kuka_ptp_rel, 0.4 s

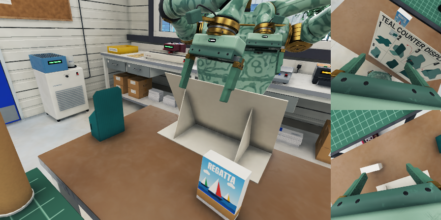R joints 113 11 -105 60 -121 102 48, 632 -114 297, 29 -17 -94, -53 -85 -1, 110. L joints 129 20 -98 137 115 -99 -33, 351 52 305, 53 -2 -85, -2 -100 1, 110. Torso joints 372. Base. Camera 1041 -91 429, -87 -24 -43, -28 96 3

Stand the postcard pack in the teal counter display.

R: PTP_REL {A1 -0.01, A2 0.06, A3 0.01, A4 0.03, A5 0.01, A6 -0.03, A7 -0.01}
L: PTP_REL {A1 0.00, A2 -0.09, A3 0.00, A4 -0.08, A5 0.02, A6 -0.01, A7 0.00}
SET_base({forward 27.2, left 62.0, turn_left -0.01})
